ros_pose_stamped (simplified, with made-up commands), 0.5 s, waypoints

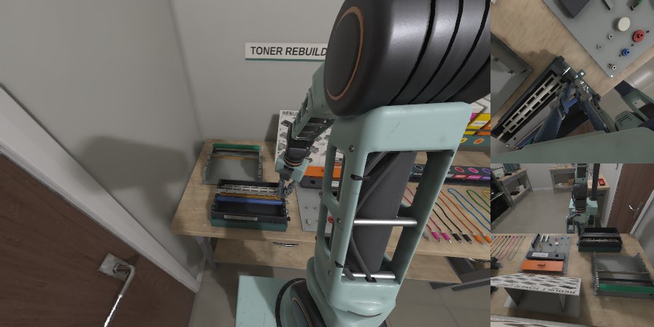R 410 13 1006, 1 -1 -100, -49 -87 0, 15. Base. Camera 1 142 1563, 71 6 -70, 8 -100 0
pose: {position: {x: 0.4101, y: 0.0132, z: 1.0056}, orientation: {x: 0.967, y: -0.253, z: 0.004, w: 0.002}}
gripper: {position: 0.0145}
base: {forward: 0.0000, left: 0.0000, turn_left: 0.000}

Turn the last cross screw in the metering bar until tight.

pose: {position: {x: 0.4086, y: 0.0133, z: 1.0042}, orientation: {x: 0.967, y: -0.255, z: 0.003, w: 0.003}}
gripper: {position: 0.0086}
base: {forward: -0.0001, left: -0.0001, turn_left: 0.000}
